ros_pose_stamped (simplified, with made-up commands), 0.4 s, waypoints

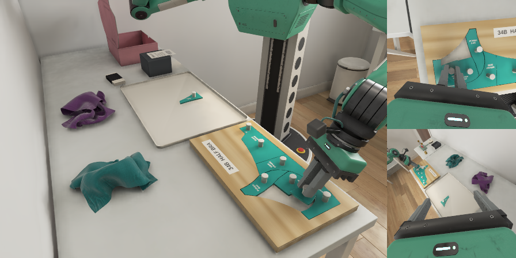R 502 -206 382, 60 49 -64, 59 -81 -7, 110. L 751 500 54, 31 -25 -92, -63 -78 0, 15. Base. Camera 1219 616 501, -60 -57 -56, -67 74 -3
right_pose: {position: {x: 0.5015, y: -0.2062, z: 0.3818}, orientation: {x: -0.865, y: -0.266, z: -0.393, w: 0.160}}
right_gripper: {position: 0.1100}
left_pose: {position: {x: 0.7514, y: 0.4999, z: 0.0544}, orientation: {x: 0.924, y: -0.324, z: 0.189, w: 0.068}}
left_gripper: {position: 0.0149}
base: {forward: 0.0000, left: 0.0000, turn_left: 0.000}

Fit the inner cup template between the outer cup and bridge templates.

right_pose: {position: {x: 0.5014, y: -0.2060, z: 0.3819}, orientation: {x: -0.865, y: -0.266, z: -0.393, w: 0.161}}
left_pose: {position: {x: 0.7523, y: 0.5001, z: 0.0510}, orientation: {x: 0.924, y: -0.324, z: 0.193, w: 0.067}}
left_gripper: {position: 0.0078}
base: {forward: 0.0001, left: 0.0000, turn_left: 0.000}
